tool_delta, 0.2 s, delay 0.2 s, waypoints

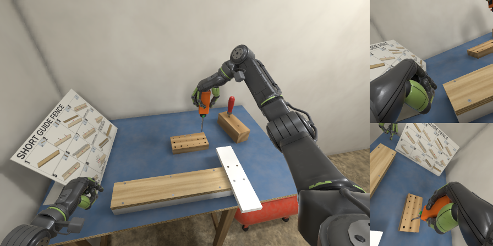R 83 386 589, -3 100 0, -99 -3 10, 22, tips 5 27 123, 21 51 120, 3 78 126, -12 79 122, -29 69 109. L -286 542 310, 28 83 48, 16 46 -88, 0, tips 21 -44 80, 17 -48 124, 6 -44 75, -10 -40 66, -22 -38 59. Base. Camera 1449, 0 63 78, 100 0 0

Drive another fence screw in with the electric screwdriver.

R472574525500500515486t504540481i499494498m501477493r501491499l504499500 L500500499500500500500t500500500i499500500m500501500r500500500l501500501 B500500500
